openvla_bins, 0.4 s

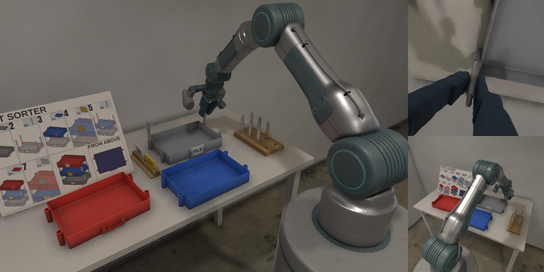R -5 -101 1372, -23 54 81, -88 23 -41, 12. Camera 1465, 0 -87 -49

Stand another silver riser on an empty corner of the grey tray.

128 130 129 128 128 128 0
